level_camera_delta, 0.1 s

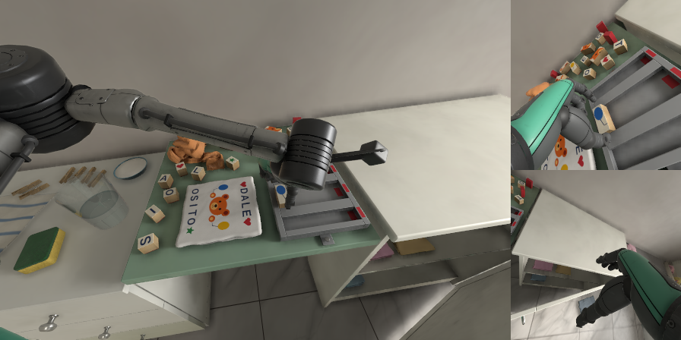R 453 65 33, 0 100 0, 24 0 97, 96, tips 15 -12 123, 21 106 124, 4 106 125, -13 107 122, -28 104 102. L 41 328 273, -5 100 4, 12 4 -99, 43, tips 15 -7 124, 15 -86 126, 7 -44 66, -10 -42 58, -22 -41 53. Base. Head 15 28. Camera 377, -5 69 72, 100 7 0

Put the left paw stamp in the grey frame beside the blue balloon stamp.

R500500500 L490481520500511504501t500501500i500499500m500500506r500501505l501500504 B500500500
